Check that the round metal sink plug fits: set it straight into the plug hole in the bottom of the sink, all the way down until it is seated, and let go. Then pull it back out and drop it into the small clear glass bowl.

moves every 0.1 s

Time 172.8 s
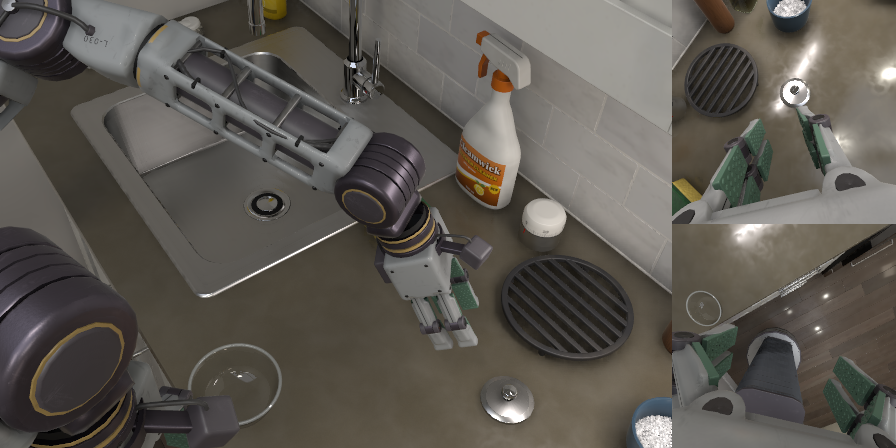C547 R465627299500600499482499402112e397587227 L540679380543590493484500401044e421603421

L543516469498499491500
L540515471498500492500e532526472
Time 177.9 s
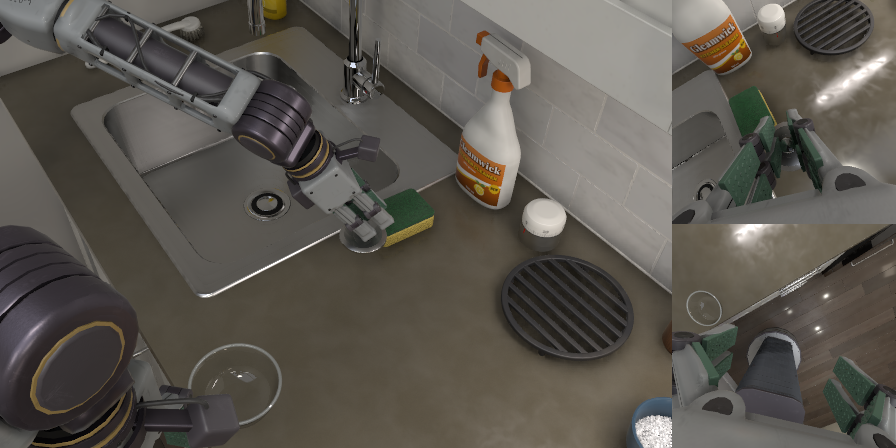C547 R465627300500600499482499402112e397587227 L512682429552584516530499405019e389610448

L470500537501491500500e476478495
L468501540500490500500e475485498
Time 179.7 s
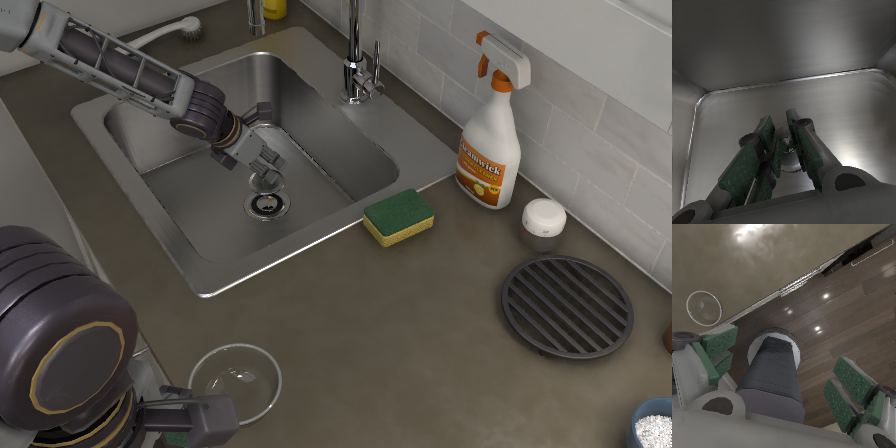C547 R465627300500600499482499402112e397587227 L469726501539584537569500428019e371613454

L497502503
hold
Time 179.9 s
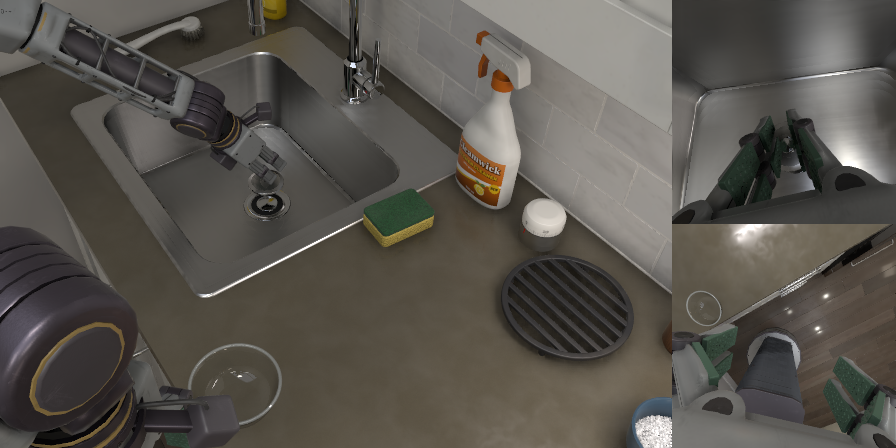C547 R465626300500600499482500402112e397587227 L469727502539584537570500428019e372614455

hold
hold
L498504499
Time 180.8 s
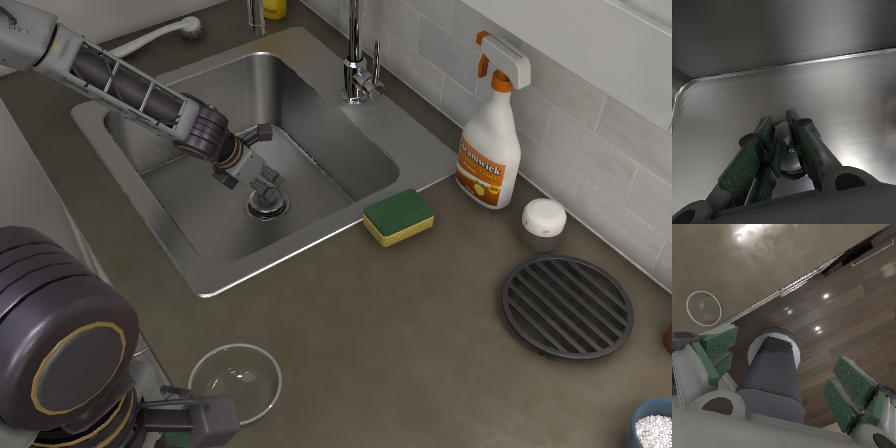C547 R465627300500600499482499402112e398587227 L468738501539584537569500428019e374621457

L498506499
hold
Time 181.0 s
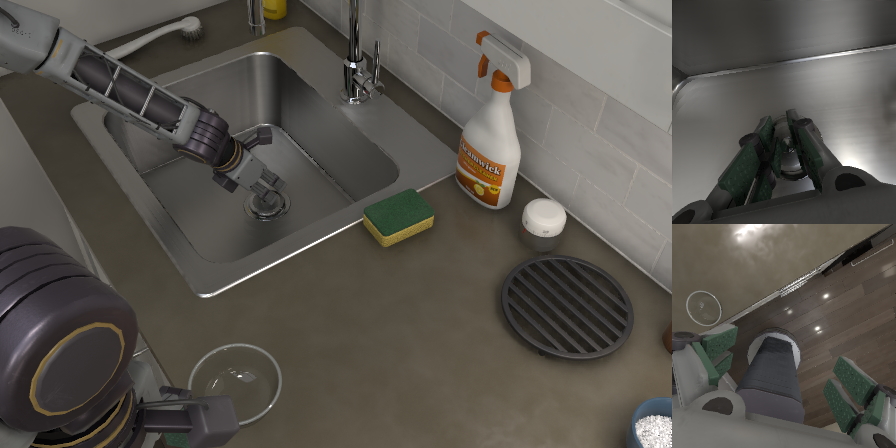C547 R465626299500600499482500402112e397587227 L468740501539584537569500428019e375622457

hold
L499501498
hold
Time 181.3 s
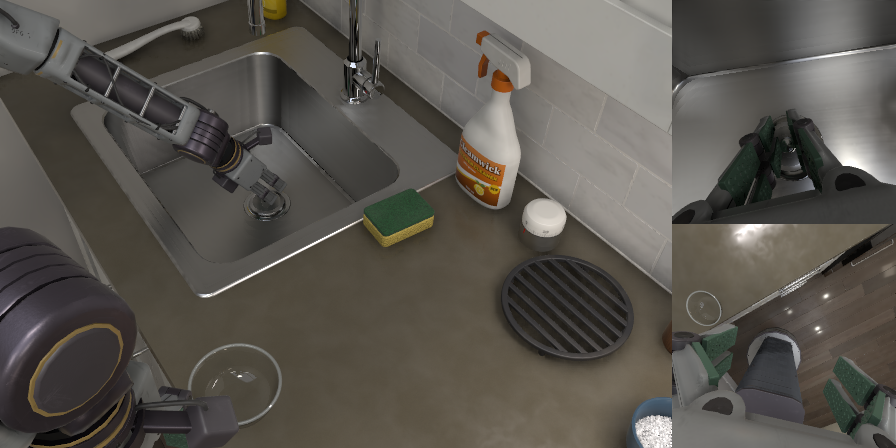C547 R465626299500600499482500402112e398587227 L468740501539584537570500428019e375622457

hold
L498500498
L498498498500500500525
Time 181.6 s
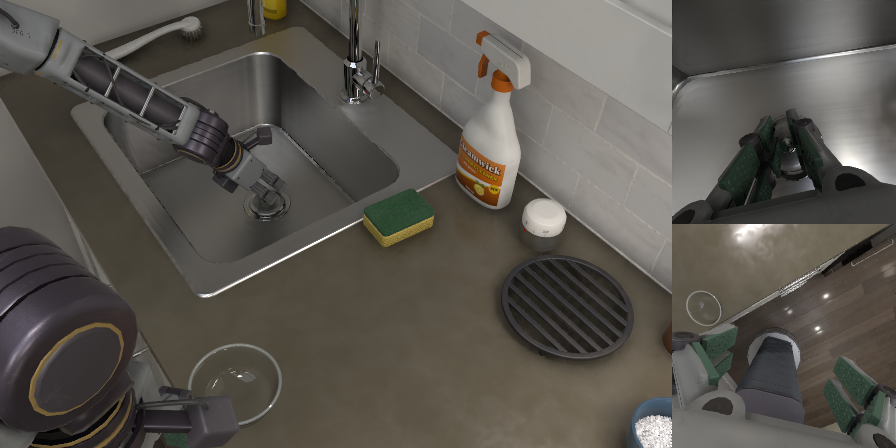C547 R465627300500600499482499402112e398587227 L468740501539584537570500428019e375622457

hold
hold
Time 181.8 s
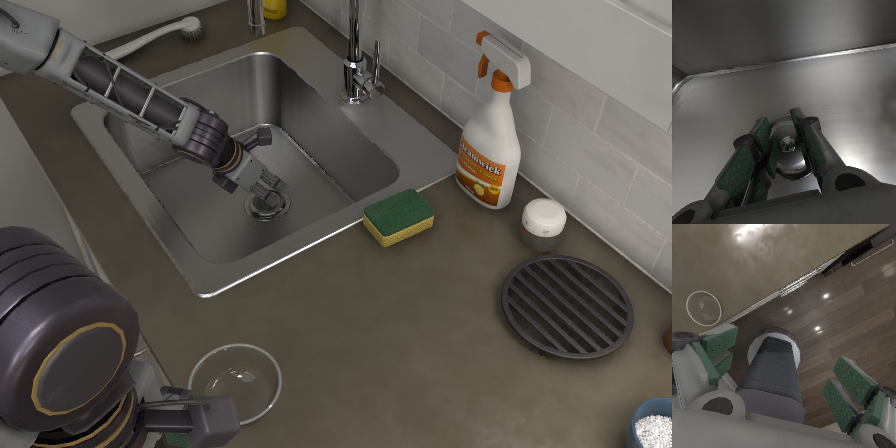C547 R465627300500600499482499402112e398587227 L468740501539584537570500428037e375622457

L499497499
hold
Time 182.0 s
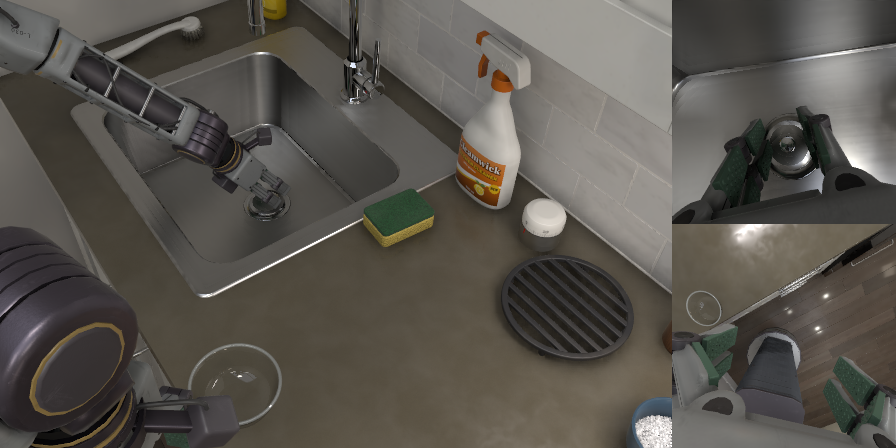C547 R465626300500600499482499402112e398587227 L468740501539584537570500428044e375622457

hold
L499497500
L499491499
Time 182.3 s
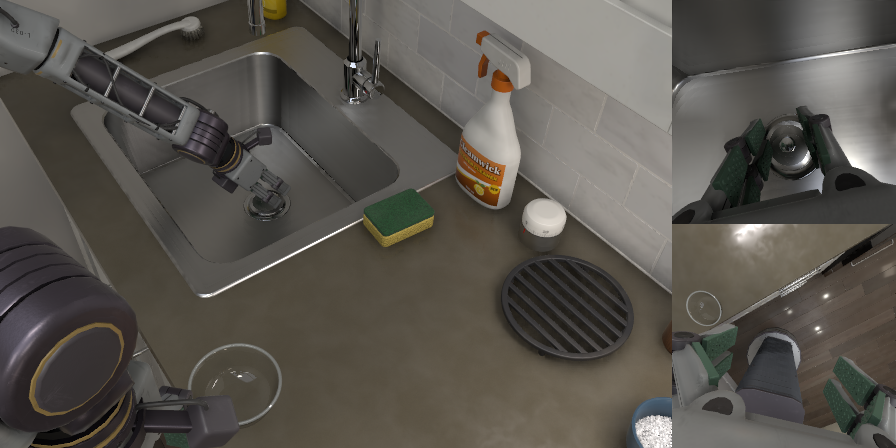C547 R465626300500600499482500402112e397587227 L468740501539584537570500428044e375622457

L499484499500500501500
L499477500498500503500
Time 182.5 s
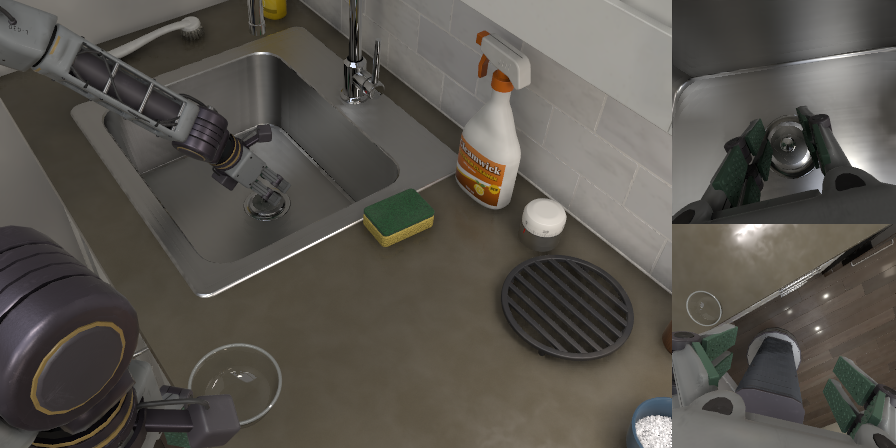C547 R465627300500600499482499402112e398587227 L468737501538585537570500428044e374620457

L500474501495500505500e493495499
L500473501494500505500e492500501
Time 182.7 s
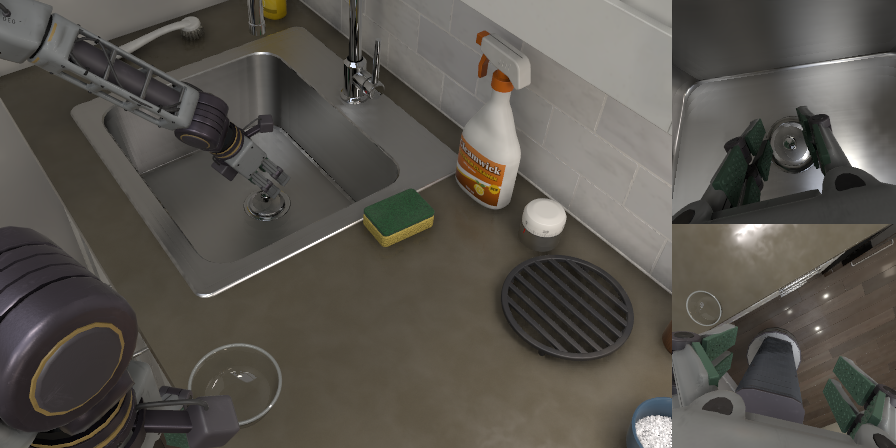C547 R465626299500600499482500402112e397587227 L468732502535587535570500428044e373618456

L500479499495500505500e494504502
L499486499496500504500e498505502
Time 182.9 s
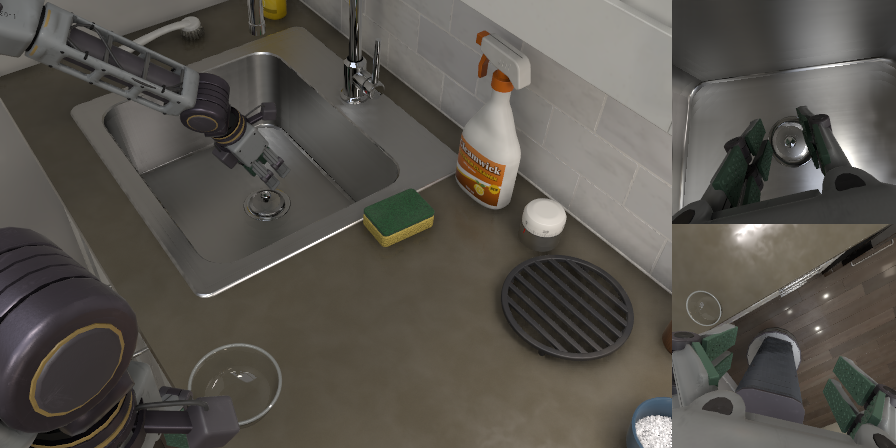C547 R465627299500600499482499402112e398587227 L468728502532589531570500428044e371617456

hold
hold
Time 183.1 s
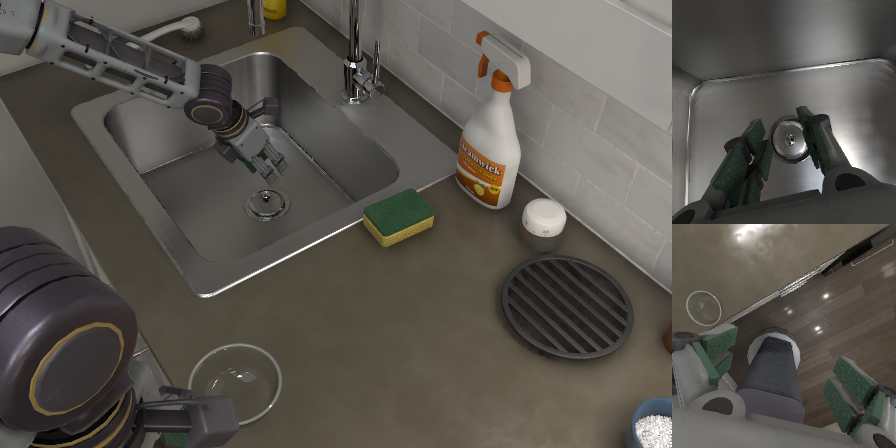C547 R465626300500600499482499402112e397587227 L468726501530591529570500428044e371618456

hold
hold
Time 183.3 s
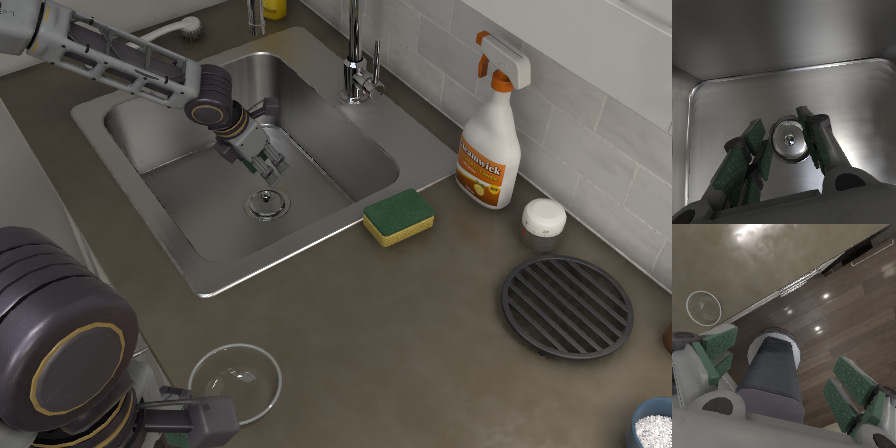C547 R465627300500600499482499402112e398587227 L468726501530591529570500428044e371618456

L499502500
L499508500
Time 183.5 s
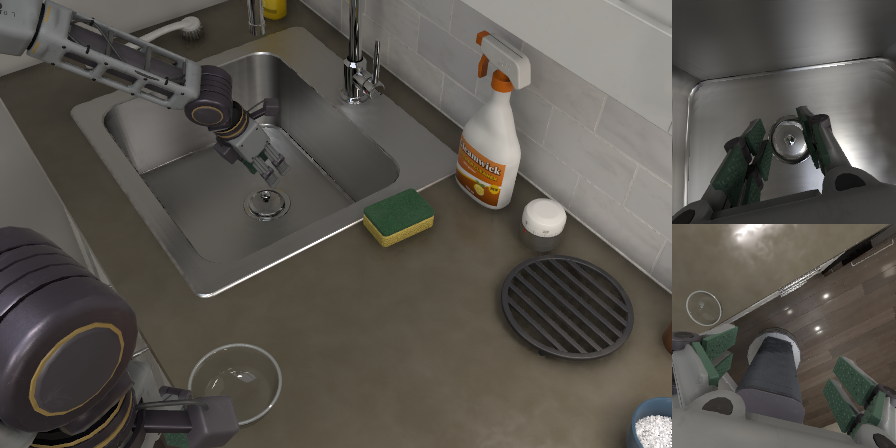C547 R465626299500600499482500402112e397587227 L468728501531591529570500428044e371618457

L498517499
L497522499
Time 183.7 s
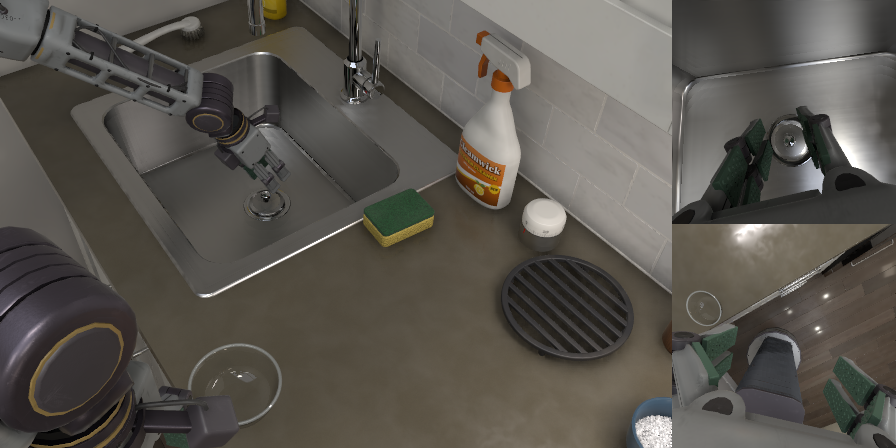C547 R465626299500600499482500402112e397587227 L468730502530591529570500428044e372620457

L498521499
L499516499
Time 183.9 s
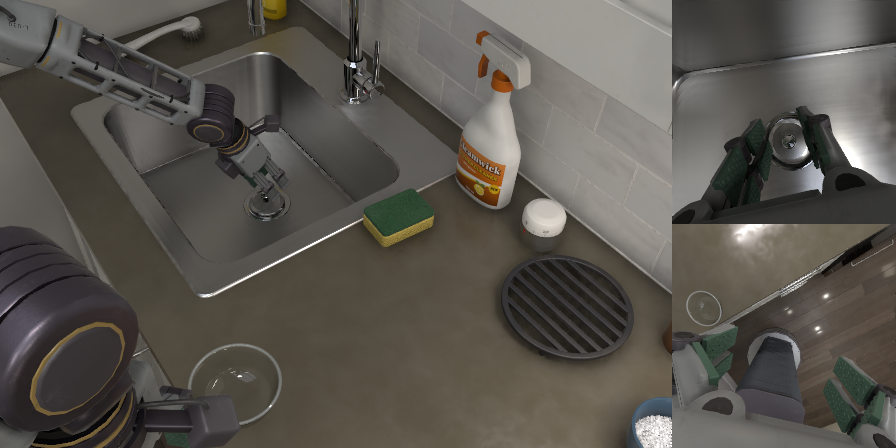C547 R465627300500600499482499402112e397587227 L468737502530591529570500428044e373622458

L499510499
L498507499
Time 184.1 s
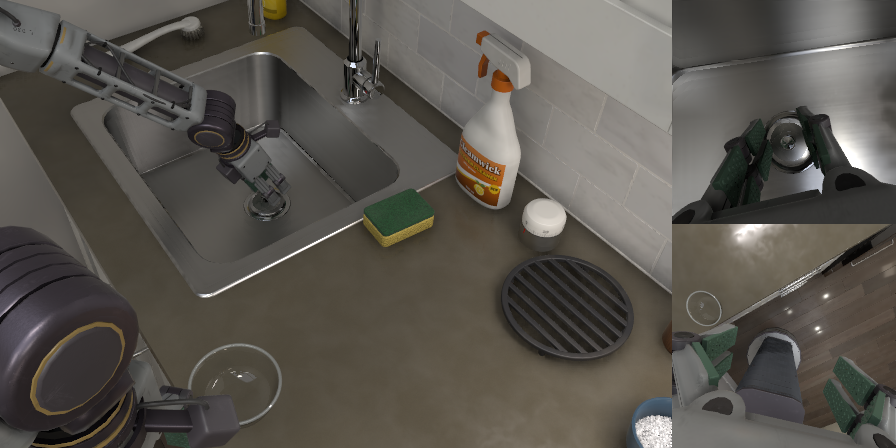C547 R465627300500600499482499402112e397587227 L468739501530591529570500428044e374624458

L499503500
hold
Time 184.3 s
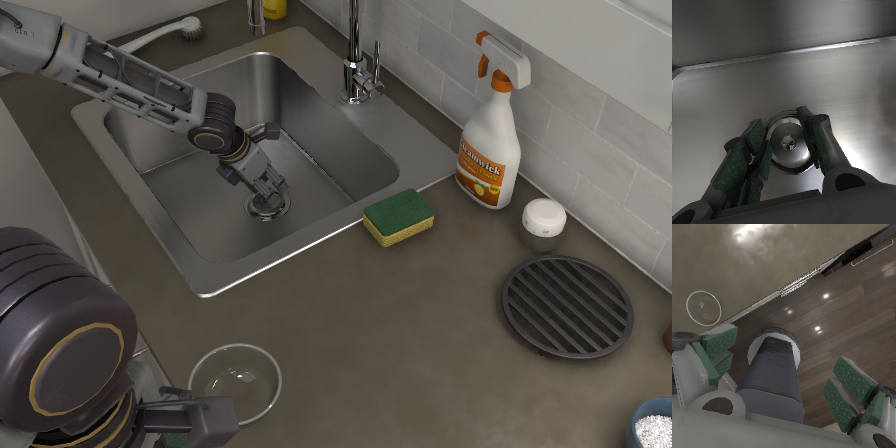C547 R465626299500600499482500402112e397587227 L468740502531591529570500428044e375625458

hold
L499498499500500500460
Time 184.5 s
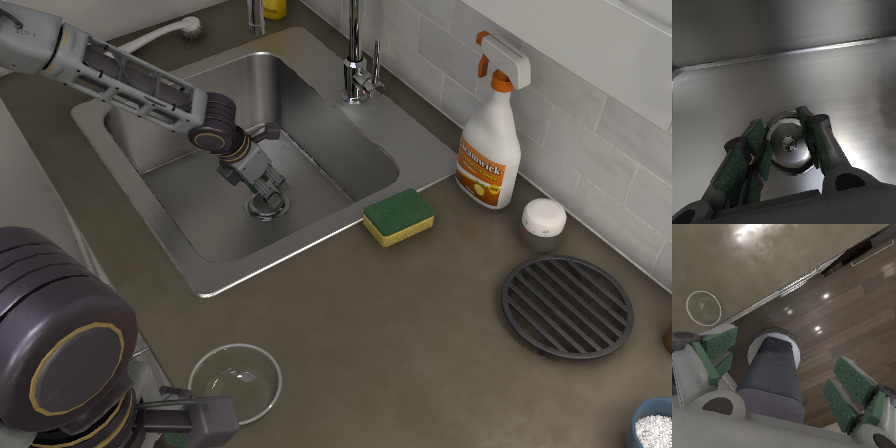C547 R465626300500600499482499402112e397587227 L468740502530591529570500428044e375625458

L499498499500500500460
L499498499500500500460
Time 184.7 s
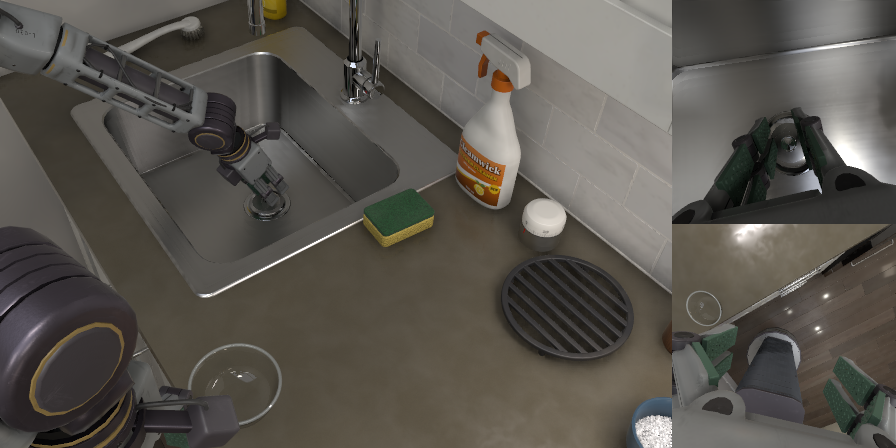C547 R465626300500600499482500402112e397587227 L468740502530591529570500428022e375625458

L499498499500500500469
hold
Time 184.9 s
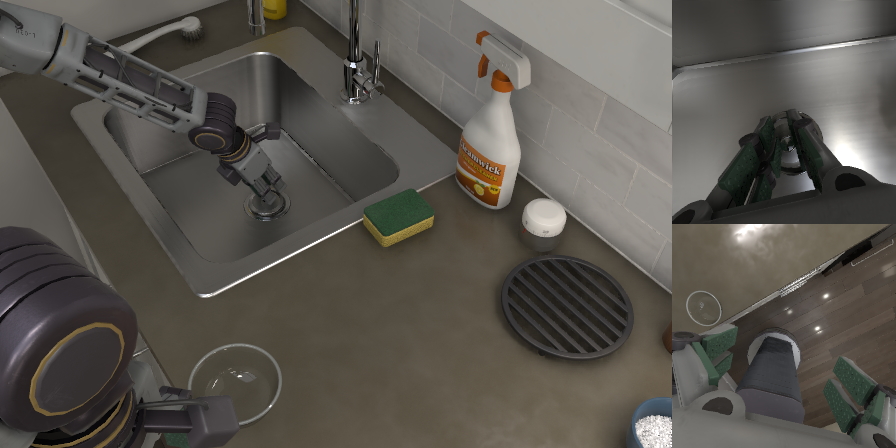C547 R465626300500600499482499402112e397587227 L468740502530591529570500428019e375625458

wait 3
L499491499
L499482498
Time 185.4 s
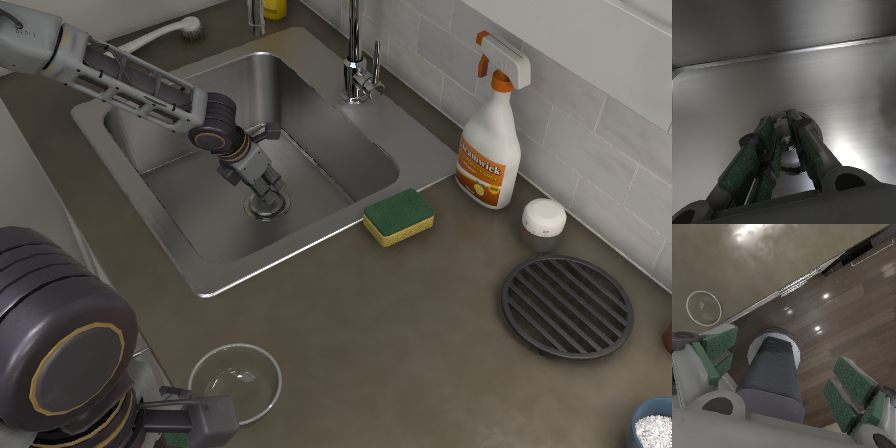C547 R465627300500600499482499402112e397587227 L468739501530591529570500428019e374625458

L499468494
L499457488500501500500
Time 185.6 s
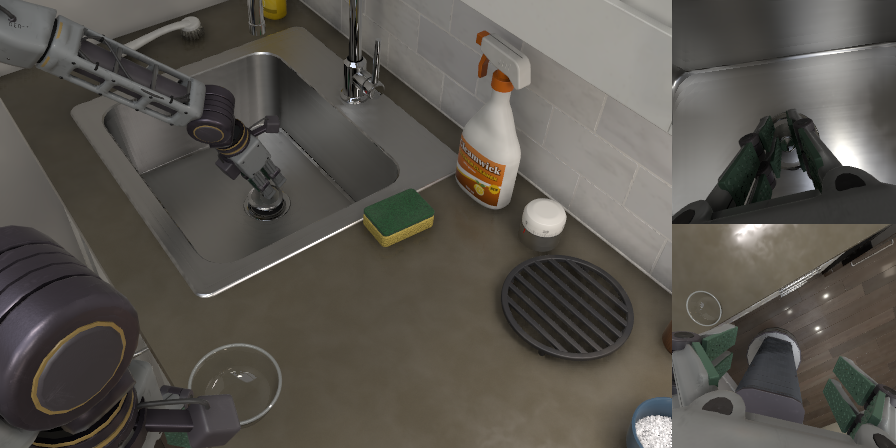C547 R465627300500600499482499402112e397587227 L468734501530591529570500428019e373621457

L500453477500502500500
L501455466500503500500
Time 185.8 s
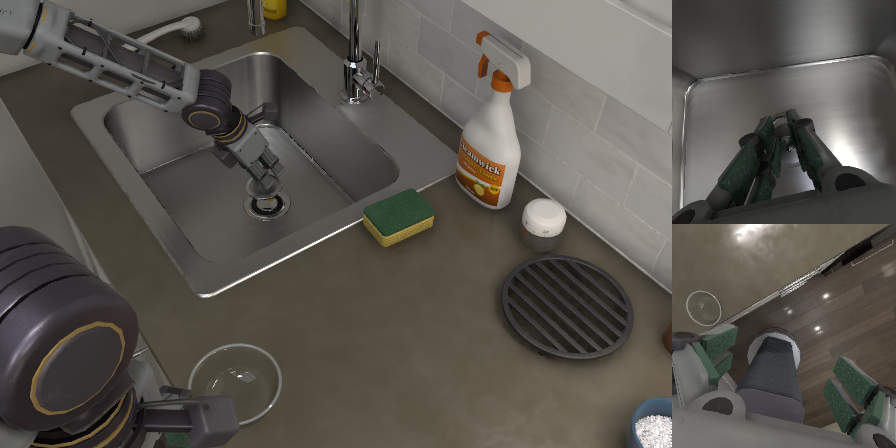C547 R465626300500600499482499402112e397587227 L468724497531591529569500428019e369615455

L501460458500504500500
L501462455500505500500
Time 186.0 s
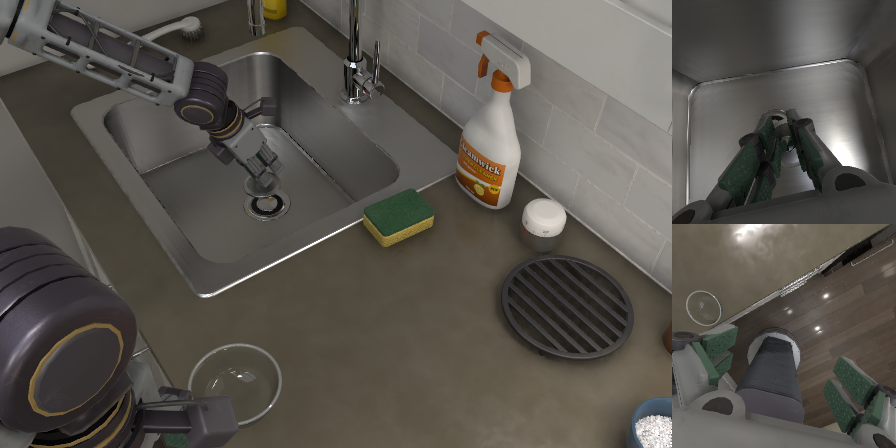C547 R465626299500600499482499402112e397587227 L469718491532590529568500426019e366609453

L502463453500505500500e492479489
L502463453500504501500
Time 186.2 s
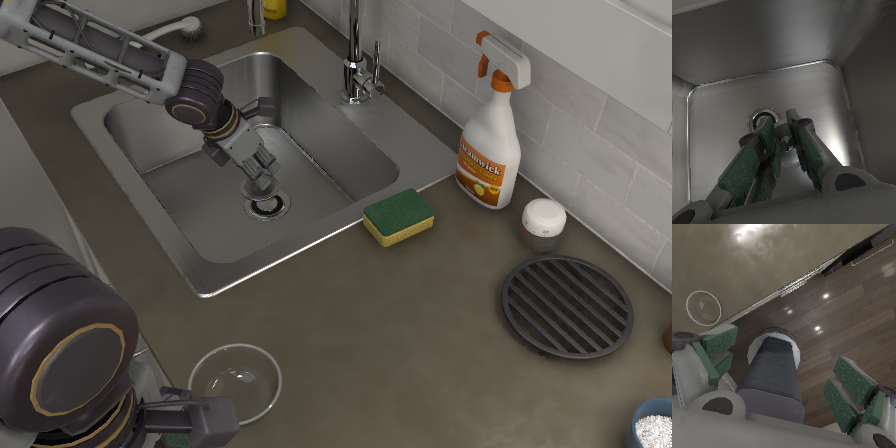C547 R465627300500600499482499402112e398587227 L469708479533590528564500423019e364604451

L501464452499504501500
L501465452499505500500
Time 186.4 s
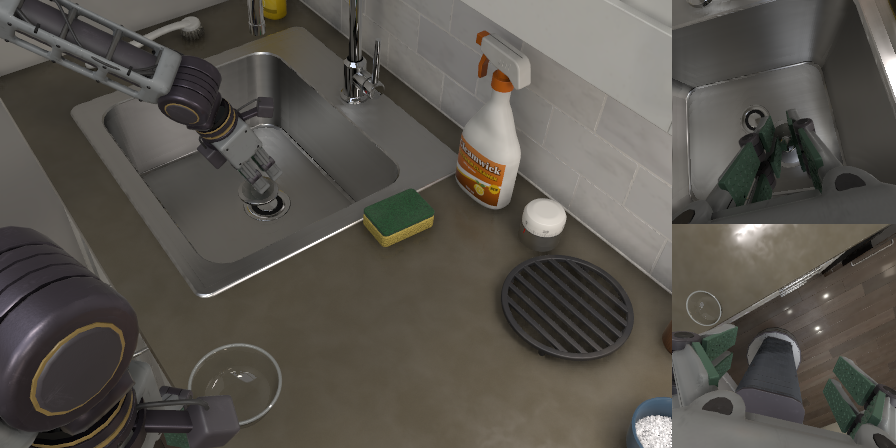C547 R465627299500600499482499402112e398587227 L470701469533591527562500422019e362600448

L501467451500506500500
L501469450500507500500e496490493
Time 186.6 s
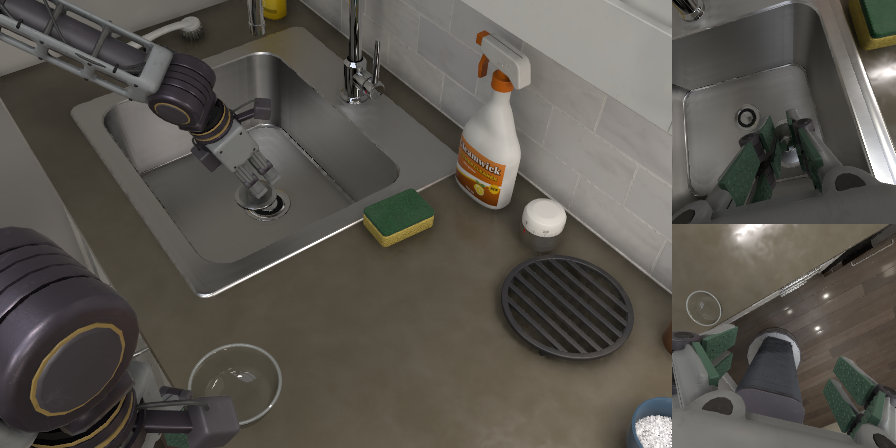C547 R465626299500600499482499402112e398587227 L470694459534590526559500419019e360598446

L501471447499507500500e498492494
L501474447499508500500e499495496
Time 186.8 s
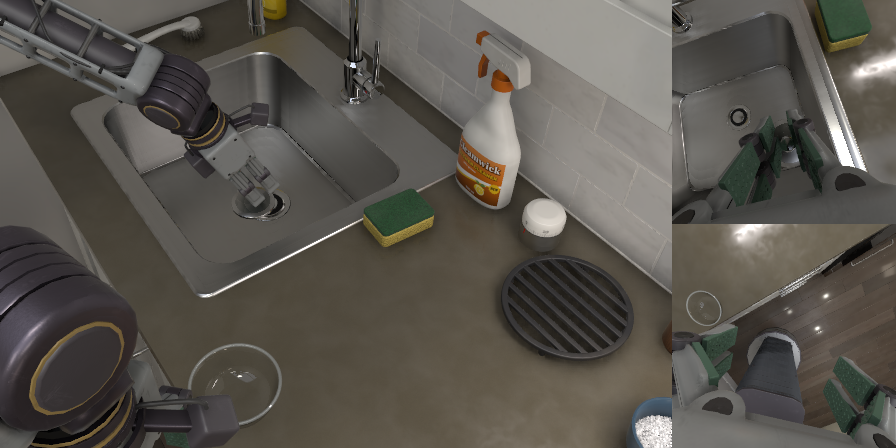C547 R465626300500600499482499402112e398587227 L471690451535590524556501417019e358595445

L500477446500509500500
L500479445500510500500
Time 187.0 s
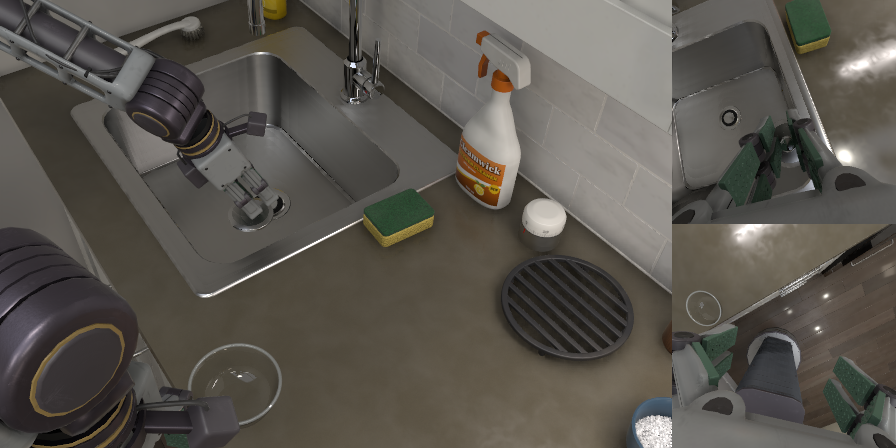C547 R465627299500600499482499402112e398587227 L471684437537590522550500413019e358594444

L500482444499511500500
L499485443499512500500e511501502
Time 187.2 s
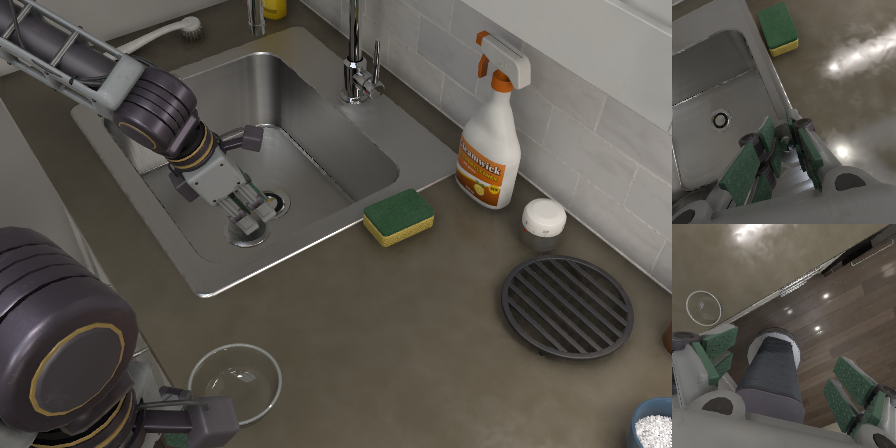C547 R465626299500600499482499402112e398587227 L472680426538591519543500410019e359594444

L499487442500512500500e515500501
L499489441500513500500e519501501
